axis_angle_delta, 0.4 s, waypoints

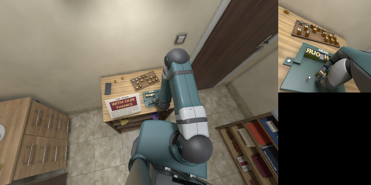R 407 155 32, -3 19 -98, 99 11 -1, 5, tips 16 31 124, 16 58 125, 7 44 72. Base. Head 14 63. Camera 1 188 950, 44 11 -89, 24 -97 0

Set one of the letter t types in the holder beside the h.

position: -0.1 0.2 0.0; rotation: -0.54 -0.16 0.82 27.0; gripper: 0.0; thumb: 0.0 0.9 -0.2; index: 0.1 -0.7 -0.2; middle: 0.0 0.0 -0.4
base: 0.0 0.0 0.0
head: -0.1 -0.1
